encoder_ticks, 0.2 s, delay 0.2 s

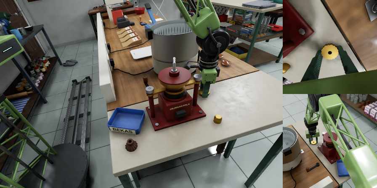R joints -3 71 76 0 32 11, 1012 55 6, 0 0 -100, 14 99 0, 47. Torso joints 875. Base. Camera 788 -480 461, -8 78 -62, 99 0 -13
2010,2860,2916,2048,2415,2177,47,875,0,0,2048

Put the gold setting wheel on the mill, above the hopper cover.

2011,2848,2924,2048,2419,2177,39,875,0,0,2048
